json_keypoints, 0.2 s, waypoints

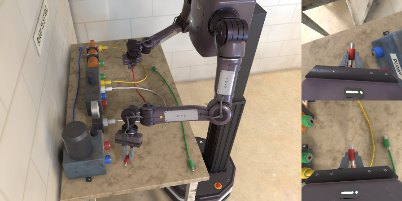R 402 -317 91, 5 -42 -91, -99 -12 0, 18. L 500 331 70, 17 39 -90, 91 -41 0, 18. Base. Camera 512 1066 1088, -12 -72 -68, -99 17 -1
{"right": {"points": [396.2, -266.3, 199.2, 420.9, -314.7, 90.5, 383.0, -319.2, 90.6]}, "left": {"points": [479.4, 284.7, 178.3, 517.5, 323.5, 69.6, 482.7, 339.2, 69.8]}, "base": [0.0, 0.0, 0.000]}

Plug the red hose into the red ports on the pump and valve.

{"right": {"points": [399.2, -240.6, 208.3, 422.5, -285.9, 99.3, 403.1, -291.5, 99.3]}, "left": {"points": [470.2, 276.7, 181.0, 505.1, 314.1, 72.0, 488.1, 324.7, 72.0]}, "base": [-0.1, 0.0, 0.000]}
